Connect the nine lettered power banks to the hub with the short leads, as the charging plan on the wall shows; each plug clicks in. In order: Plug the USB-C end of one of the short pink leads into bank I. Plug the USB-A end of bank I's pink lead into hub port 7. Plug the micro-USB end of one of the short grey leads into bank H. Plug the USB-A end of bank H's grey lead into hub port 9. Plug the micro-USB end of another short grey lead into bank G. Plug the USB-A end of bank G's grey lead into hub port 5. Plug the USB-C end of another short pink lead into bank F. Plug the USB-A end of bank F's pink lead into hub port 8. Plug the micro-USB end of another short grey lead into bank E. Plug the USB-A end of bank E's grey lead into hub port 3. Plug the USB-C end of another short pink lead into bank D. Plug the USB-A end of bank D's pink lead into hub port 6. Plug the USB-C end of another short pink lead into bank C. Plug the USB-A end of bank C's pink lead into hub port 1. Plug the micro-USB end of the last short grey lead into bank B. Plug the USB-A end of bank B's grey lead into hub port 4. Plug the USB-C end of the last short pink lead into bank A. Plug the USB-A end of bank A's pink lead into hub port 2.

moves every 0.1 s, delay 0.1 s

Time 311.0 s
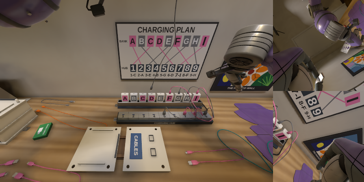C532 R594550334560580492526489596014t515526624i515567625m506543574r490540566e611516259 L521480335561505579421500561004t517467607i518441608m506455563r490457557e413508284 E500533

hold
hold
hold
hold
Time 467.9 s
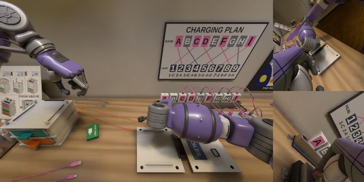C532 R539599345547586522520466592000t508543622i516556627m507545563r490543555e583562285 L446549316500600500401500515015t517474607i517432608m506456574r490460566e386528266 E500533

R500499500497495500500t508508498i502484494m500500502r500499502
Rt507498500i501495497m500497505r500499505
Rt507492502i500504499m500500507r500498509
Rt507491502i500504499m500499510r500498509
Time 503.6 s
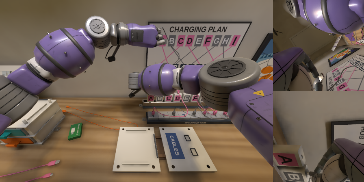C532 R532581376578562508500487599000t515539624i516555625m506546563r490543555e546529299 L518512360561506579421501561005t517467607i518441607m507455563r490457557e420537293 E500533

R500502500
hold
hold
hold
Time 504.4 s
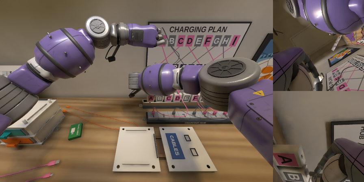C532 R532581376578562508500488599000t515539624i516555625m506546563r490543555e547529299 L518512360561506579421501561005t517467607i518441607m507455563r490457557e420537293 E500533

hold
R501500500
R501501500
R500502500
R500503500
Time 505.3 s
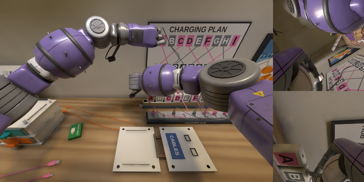C532 R532581376578562508500488599000t515539624i516555625m506546563r490543555e547529299 L518512360561506579421501561005t517467606i518441607m507455563r490457557e420537293 E500533

hold
R501499500500500506500
R501498500500500513500
R502497500500500516500
R502497500500500517500e523494497
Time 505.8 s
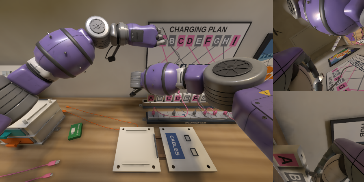C532 R532582376573568508501488599000t515539624i516555625m506546563r490543555e550529299 L518512360561505579421501561005t517467606i519441607m507455563r490457557e420537293 E500533

R502498500500500517500
R502498500500500517500
R502499500500500516500t501511496
R502498500500500515500
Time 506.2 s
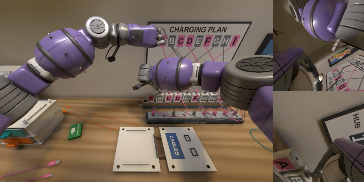C532 R532581376557582508504488599000t515539624i516555625m506546563r490543555e560527297 L518512360561505579421501561005t517467606i519441607m507455563r490457557e420537293 E500533

R501498500500500510500e512497497
R500499500
R499500500500500501500
hold
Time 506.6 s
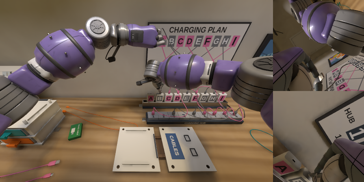C532 R532581376542590508506489599000t514539624i516555625m506546563r490543555e565527296 L518513360561505579421501561005t517467606i519441607m507455563r490457557e420537293 E500533

hold
Rt502514496i502486495m500499500r500500501
R500502499501501500500t503523490i504477489m500499501
R500505499504505500500t505529486i506471485m500499500
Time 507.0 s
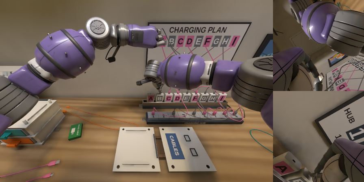C532 R532581376542590508506489599000t514539624i516555625m506545563r490543556e565527296 L518513360561506579421501561005t517467606i519441607m507455563r490457557e420537293 E500533

R500507499506508500500
R498507499507509499500m500500499
R499509498506509499500
R500510498505510499500r500500499
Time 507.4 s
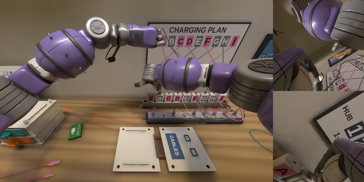C532 R532583376543590511515481597000t512541623i516555625m506545563r490543556e563528297 L518513360561505579421501561005t517467606i519441607m507455563r490457557e420537293 E500533

R500512498504510499500
R500513499504510499500
R501513499503509499500
R501513498503509499500
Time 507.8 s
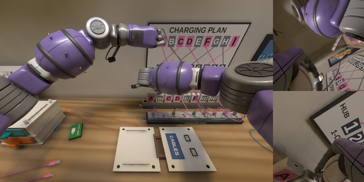C532 R532584376545588512526474593000t510543622i516556626m506545563r490543555e559531298 L518513360561505579421501561005t517467606i519441607m507455563r490457557e420538293 E500533

R501513498502508499500
R502513498501506499500
R502511499499502500500t510522490i506469484
R503506499495492501500e511495499
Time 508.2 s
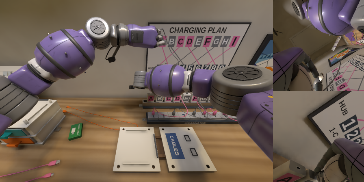C532 R531585376548587512536468587000t507546621i516557626m506545563r490543555e555533299 L518513360561505579421501561005t517467606i519441607m507455563r490457557e420538293 E500533

R503501499492484502500
R503501499494487501500
R503502500497494501500
R502502500
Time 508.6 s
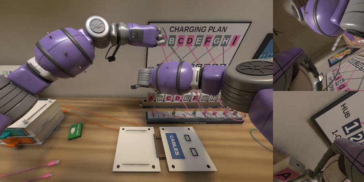C532 R531584375545588513524474593000t508545621i516557626m506545563r490543555e560529298 L518512360561506579421501561005t517467606i519441607m507455563r490457557e420537293 E500533

hold
hold
R501501500498497500500t509521491i505471486
R500500499496495500500t509517493i504476489
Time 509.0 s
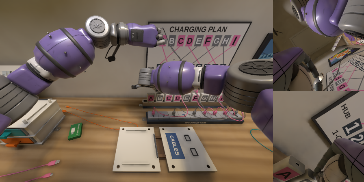C532 R531584375544589513523474594000t508545622i516557626m506545563r490543555e561529297 L518512360561505579421501561005t517467606i519441607m507455563r490457557e420537293 E500533

R500500499497496500500t508510496i503482492m500500502r500499502
R500500500t507498501i501494497m500499507r500499505
Rt506490502i499502499m500499506r500496508
Rt506489503i499504500m500499508r500497508
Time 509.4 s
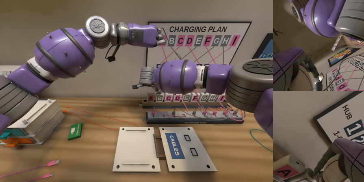C532 R531583375544589513518477596000t510543622i517558626m506544565r490542557e562528297 L518512360561506579421501561005t517467606i519441607m507455563r490457557e420537293 E500533

Rt503489502i498503500r500499508
Rt501495501i499502500r500501506
Rt500499500m500500502r500501505
Rt500499500i500501500
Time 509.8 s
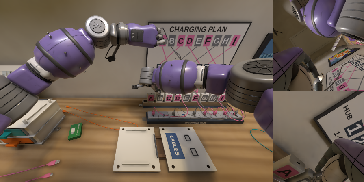C532 R531583375544589513518478596006t516531625i515561626m506543573r490540567e562528297 L518512360561505579421501561005t517467606i519441607m507455563r490457557e420537293 E500533

R499498500499499500500t499496500i499505500r500501501
R498495500499499498500i500505500r500501499
R495492500497498492500
R493491500494496486500r500500498
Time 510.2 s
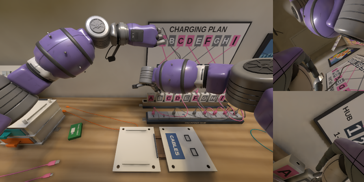C532 R531583375545589512517478596010t515529625i515565626m506543574r490541569e562528297 L518512360561506579421501561005t517467606i519441607m507455563r490457557e420537293 E500533

R492491501492494481500r500499498
R493493502492493479500r500499498
R494495501493494483500
R495496501495496488500
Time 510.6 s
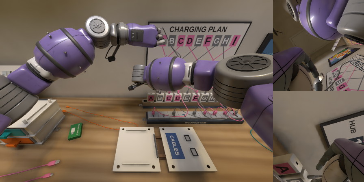C532 R529579375564576508505485599012t515528625i516566626m506543574r490540567e552527298 L518512360561506579421501561005t517467606i519441607m507455563r490457557e420537293 E500533

R498498500497498493500
hold
hold
hold
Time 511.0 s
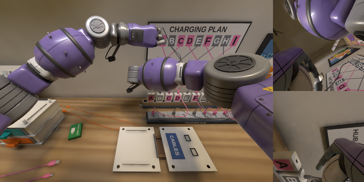C532 R528577375572569507500490599012t515528625i516566626m506543574r490540566e548527299 L518512360561506579421501561005t517467606i519441607m507455563r490457557e420537293 E500533

R498496494e502493499
R496492486e506488498
R498486473e516481495 Li500504499m500500501
R503484462500499501500 Lr500500501
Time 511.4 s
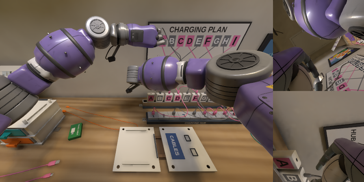C532 R527576373572569508499489599012t515528625i516566626m506543574r490540566e549525298 L518513360561505579421501561005t517467606i519441607m507455563r490457557e420537293 E500533

R516482457500495500500 Lt501496498
R530481457500491500500
R543482459499488500500e566478473
R551482461499487500500e572482463
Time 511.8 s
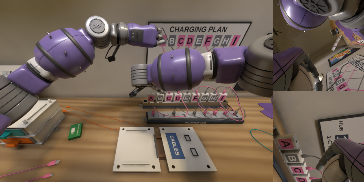C532 R531570359572569512494489599012t515528625i516566626m506543574r490540566e566516294 L518512360561505579421501561005t517467606i518441608m507455564r490457557e420537293 E500533

R553482462499486500500e573489454
R551482463499485501500e575506446
R540484469499483505500e568516442
R529486475498480509500e558524440
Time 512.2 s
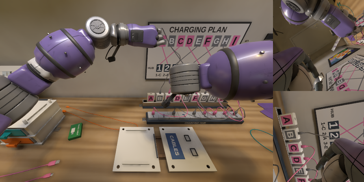C532 R553562342567569528472489595012t515528625i516566626m506543574r490540566e595512276 L518512360561505579421501561005t518467606i518441608m507455564r490457557e420537293 E500533

R515487482497478513500e547528443
R505489488497477515500e534527450
R501490491497476517500e525523454
R500491491496475518500e519520458
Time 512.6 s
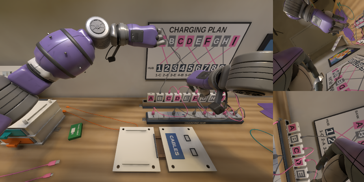C532 R559557334544580542447485583012t515528625i516566626m506543574r490540566e615522254 L518512360561505579421501561005t518467606i518441608m507455564r490457557e420537293 E500533

R501491491496475518500e514518464
R501491491497475519500
R501491492497476519500
R501491493497476519500
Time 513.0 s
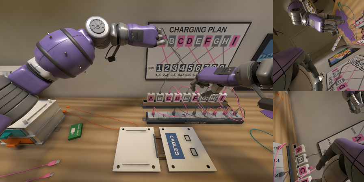C532 R558554330507588546426474562012t515528625i516566626m506543574r490540566e621530239 L518512360561505579421501561005t518467606i518441608m507455564r490457557e420537293 E500533

R500492494496475518500
R500492494496475518500 L500501500
R500492494497475519500 L501507495499503500500
R500492495497476518500 L502513490497505500500
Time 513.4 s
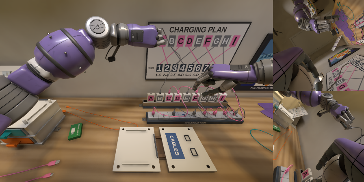C532 R556551327470588537417456536012t515528625i516566626m506543574r490540566e622532237 L518512360561505579421501561005t518467606i518441608m507455564r490457557e420537293 E500533

R499493496497480515500 L503517486496507500500
R499495497498484513500 L504520485495508500500
R499496497498486511500e495510519 L504521484495509500500e501510500
R499497497498487509500e494518520 L505525481494510500500t500497499i501504498m500500501e499516498
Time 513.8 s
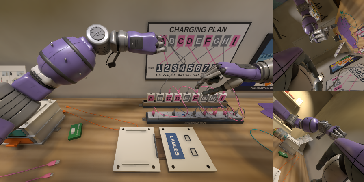C532 R555547324442579522422439514012t515528625i516566626m506543574r490540566e621533243 L519519355568509573426504568005t518467606i518441608m507455564r490457557e420543292 E500533

R499499498497488508500e493522519 L506531476493512500500
R497499498498491506500 L508537472491514501500t500496499
R495499499e496511509 L508536471491515500500t500495498i501505497m500500499
R490499499500499501500 L508539470491515500500t500496498i501504498r500500499
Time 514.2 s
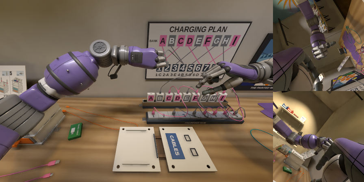C532 R554546322431572509428431503012t515528625i516566626m506543574r490540566e618539250 L522531345578517560438511578005t517467607i518441608m507455565r490457557e419550291 E500533

R486500500 L508539471491515500500t500495498i501505498
R482500500e498508503 L509539472491515501500t500496498i501504498
R481500500e497510506 L509537473491515500500i500504498e509520496
R481501500e496510507 L507533476492513500500
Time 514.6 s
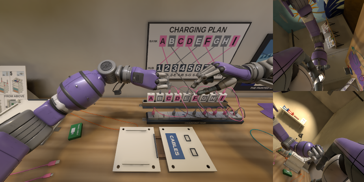C532 R550546322431571508428430503012t515528625i516566626m506543574r490540566e617543252 L526546334588522542454520586004t517467607i519441608m507455564r490457557e422562289 E500533

R482500500e496508507 L505524481494510500500r500500501
R483500500e496508507 L504516488496506501500m500500501
R488500500e497506505 L502507495498503501500
R493500500
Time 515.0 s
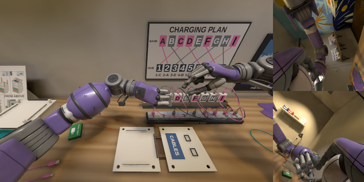C532 R541546322431572508428430503012t515528625i516566626m506543574r490540566e616546254 L529559323594526524469530590005t517467607i518441608m507455564r490457557e425567288 E500533

hold
R499500500
hold
hold
R496505500t500501500i499499500
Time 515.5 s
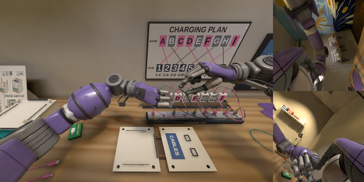C532 R539546322430571508429430503012t515528625i516566626m506543574r490540566e615547255 L529559323594526523470530590005t517467607i518441608m507455565r490457557e425567288 E500533

R492510501499501500500
R486516502498502500500e496513503
R483518503498503500500e495516504
R482518503e494517505
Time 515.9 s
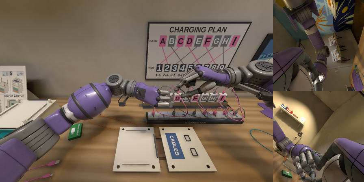C532 R535551323431572508429430505011t515529625i515566626m506543574r490540566e615549255 L529559323594526523470530590005t517467607i518441608m507455565r490457557e425567288 E500533

R486515502e495512504
R490510501e496508503
R494507501
R496504500
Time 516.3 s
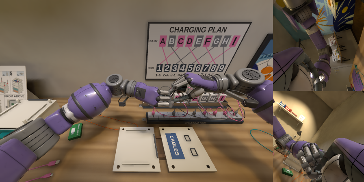C532 R530556324431572509429430507011t515529625i515566626m506543574r490540566e613555257 L529559323594526523470530590005t517467607i518441608m507455565r490457557e425567288 E500533

hold
hold
hold
hold
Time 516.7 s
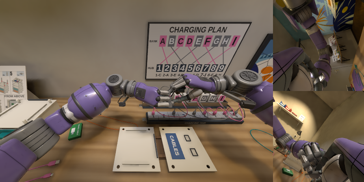C532 R529557324431572509429430507011t515529625i515566626m506543574r490540566e612555257 L529559323594526523470530590004t517467607i518441608m507455565r490457557e425567288 E500533

Rt500503500i500497500
Rt500506500i501494500
Ri501494500
Rt500506500i501494500
Rt500505500i500494500
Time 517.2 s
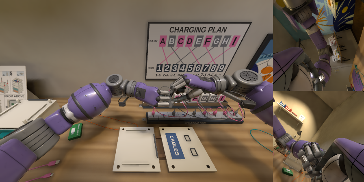C532 R529557324431572509429430507003t515534625i516560626m506543574r490540566e612555257 L529559323594526523470530590004t517467607i518441608m507455565r490457557e425567288 E500533

Rt500505500i500494500
Rt500505500i501493500
Rt500504499i501495499
Rt501510497i502489497m500500498r500500498
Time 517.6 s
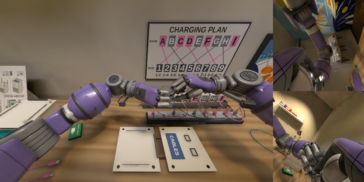C532 R529557324431572509429430507000t515537625i516556627m506543574r490540566e612555257 L529559323594526523470530590004t517467607i518441607m507455565r490457557e425567288 E500533

Rt501515495i502485495m500500497r500500497
Rm500500497 Lt500497499i501503498
Rm500500497r500500497 Lt500499500i500501500
Rm500500497r500500497 Lt500501500i500499500
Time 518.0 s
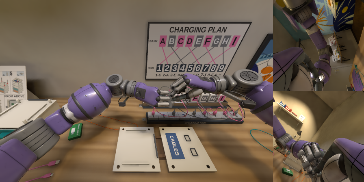C532 R529557324431572509429430507000t515538625i516555627m506543571r490540563e612555257 L529559323594526523470530590005t517467607i518441607m507455565r490457557e425567288 E500533

Rm500500497
Rm500500497r500500497 Lt500502500i500498500
Lt500503501i500497500
Rm500500497r500501497 Lt499506501i499494500m500500501r500500501
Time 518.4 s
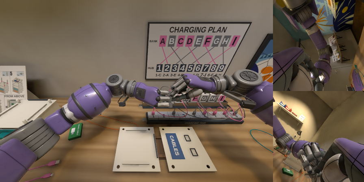C532 R529557324431572509429430507000t515538625i516555626m506543567r490540560e612555257 L529559323594526523470530590007t518469607i518439608m507455565r490457557e425567288 E500533

Lt500505500i499494500m500501505r500502504
Rm500500497r500501498 Lm500500506r500501505
Lt500501499m500500506r500501505
Li500499500m500500504r500501505
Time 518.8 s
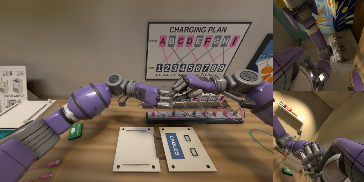C532 R529557324431572509429430507000t515538625i516555626m506543564r490541557e612555257 L529559323594526523470530590015t517474607i517433608m507456570r490459562e425567288 E500533

Rm500501499r500501499 L496502498m500501503
L492504496
L483505493
L474504491
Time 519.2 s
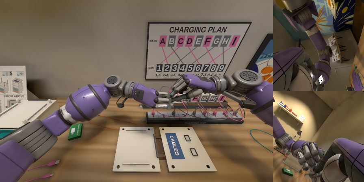C532 R529557324431572509429430507000t515538625i516555626m506544563r490542556e612555257 L527560322594526523469530590015t517475607i517432608m507457574r490460566e424568287 E500533

R505498500 L464499490500501502500e475506485
R512494501499501499500 L457492491500501505500
R519492502499504498500 L454489494499503513500
R522492503499508495500 L453488497498505520500
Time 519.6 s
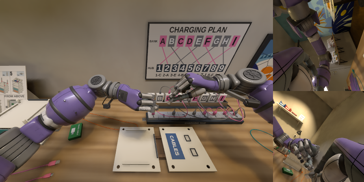C532 R532556324431572509428431507000t515538625i516555626m506544563r490542556e613555257 L514560319593529523469529591015t517475607i517432608m507457574r490460566e414569282 E500533

R519497505499514491500 L453488499498506525500e481458505
R515502508499521488500 L452489500498506528500e485455506
R511505509498524486500 L453490500497505529500e492459506
R510505509498524486500 L454490500497506529500e498463506
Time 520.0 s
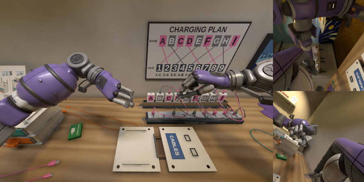C532 R540555327445581522423441526000t515538625i516555626m506544563r490542556e617548250 L491556317577562514467520592015t517475607i517432608m507457574r490460566e405554282 E500533

R510505510498525485500 L454489501497506529500e500461505
R510506510499525485500 L454490501497506530500e502462504
R509505510499525485500 L454490500498506530500e505465505
R509506511499525486500 L455491500498506530500e507466505
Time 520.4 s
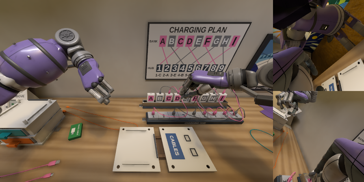C532 R545558332473590534427458554000t514538625i516555626m506544563r490542556e620542246 L471553317548588506468510594015t517475607i517432608m507457574r490460566e404540284 E500533

R509505511499523487500 L460493500498506527500
R508505510499521488500 L464493500498505524500e502441491
R508505510498520488500 L468494500498504521500e505434487
R508506510498522487500 L473494500499502517500e509445488
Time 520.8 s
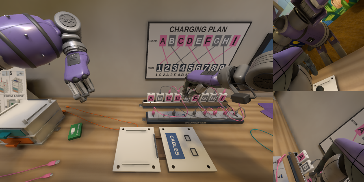C532 R550560336500593536441471575000t514538625i516555626m506544563r490542556e618540250 L454550316516599501474503596015t517475607i517432608m507457574r490460566e405522283 E500533

R509507512498525485500 L479495501499502513500e511462492
R509507513498526485500 L489498501500501507500e507480496
R510507514498525485500 L496500500500501503500
R510508514498525485500
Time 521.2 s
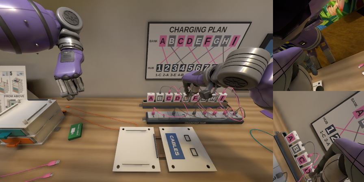C532 R555563341530591529465482592000t514538625i516555626m506544563r490542556e612541262 L446549316501600500475500597015t517475607i517432608m507457574r490460566e408506280 E500533

R509509513498524485500 L500500500
R508511511498522486500
R507516509498519488500
R505523506498513492500e484505515
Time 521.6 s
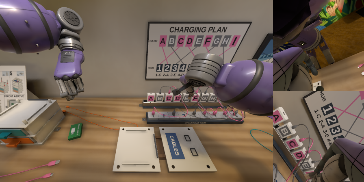C532 R559565345551585515491488599000t514538625i516555626m506544563r490542556e601542276 L446549316500600500476500597015t517475607i517432608m507457574r490460566e408506280 E500533

R502529503499506496500
R501532501
R500531500
R500525499
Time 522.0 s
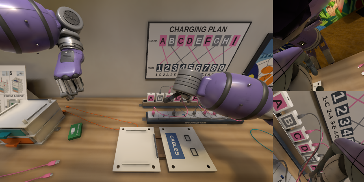C532 R561577346559581508502489599000t514538625i516555626m506544563r490542556e597545280 L446549316500600500476500597015t517475607i517432608m507457574r490460566e408506280 E500533

R500517499
R500508500
hold
hold
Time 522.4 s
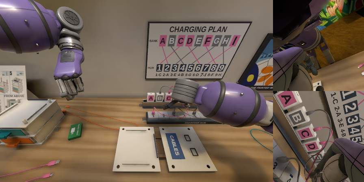C532 R561583346559581508502489599000t514538625i516555626m506544563r490542556e597549279 L446549316500600500476500597015t517475607i517432608m507457574r490460566e408506280 E500533

R500504500500500501500
R500508500500501502500
R500514500501501503500
R499518500501501504500
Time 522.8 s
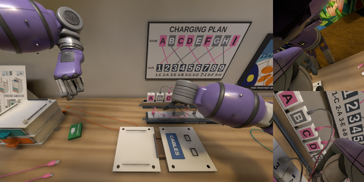C532 R561585346558581507502489599000t514538625i516555626m506544563r490542556e597550278 L446549316500600500476500597015t517475607i517432608m507457574r490460566e408506280 E500533

R500518500501501503500e501506497
R500514500501501503500e501503498
R500508500
R500505500
